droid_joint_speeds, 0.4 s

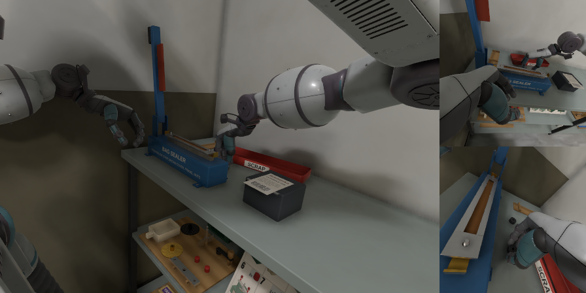R joints 80 26 -101 99 60 -37 12, 575 127 26, 0 0 -100, 34 94 0, 18, tips 22 39 153, 33 78 154, 9 76 154. L joints -32 15 30 140 66 -66 18, 293 273 107, 6 -71 -70, -98 -19 11, 30, tips 21 -33 153, 30 -83 155, 6 -83 155. Torso joints 554. Base. Camera -27 -439 334, 68 68 -29, 72 -68 10

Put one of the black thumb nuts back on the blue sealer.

[0.03, 0.02, 0.02, 0.04, 0.03, -0.04, 0.01, 0.97, 0.000, 0.000, 0.000, 0.000, 0.000, 0.000, 0.000, 0.000, 0.000, 0.00, 0.00, 0.00, 0.00, 0.00, 0.00, 0.00, 0.74, 0.000, 0.000, 0.000, 0.000, 0.000, 0.000, 0.000, 0.000, 0.000, 0.000, 0.000, 0.000, 0.000]
